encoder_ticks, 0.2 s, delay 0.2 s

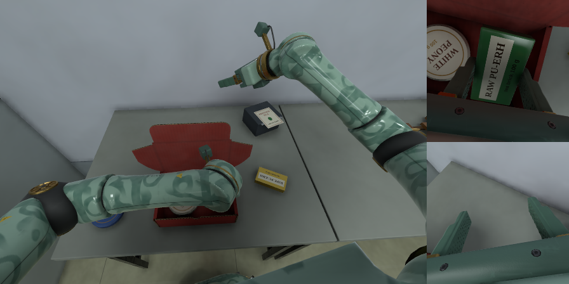R joints 54 44 -35 105 76 -73 -151, 626 -211 1025, 70 42 -58, 51 -86 0, 80. L joints 66 1 -91 106 75 -119 -51, 372 -83 837, 38 -8 -92, -21 -98 0, 57. Torso joints 302. Base. Head -15 51. Camera 154 -21 1332, 61 -17 -77, -27 -96 0
2666,2551,1654,3245,2907,1221,335,80,2795,2064,1008,3258,2905,689,1465,57,302,0,0,2048,1872,2625

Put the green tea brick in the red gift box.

2666,2551,1654,3245,2907,1221,335,80,2744,2072,965,3197,2783,798,1398,47,302,0,0,2048,1873,2625
